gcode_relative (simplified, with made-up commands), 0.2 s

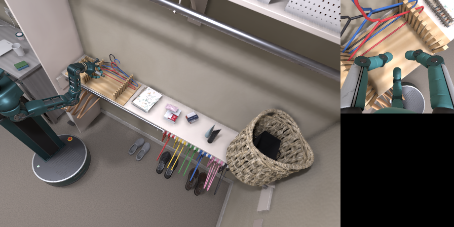R 205 579 1169, 28 53 -80, 53 -78 -33, 32, tips 0 -20 153, 23 14 152, -23 13 153. Base. Camera 1132 -73 2320, -21 51 -83, 82 56 14

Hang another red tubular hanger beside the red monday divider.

G91 G1 X-27.5 Y37.5 Z4.8 A-2.3 B0.1 C-6.6 S32.8
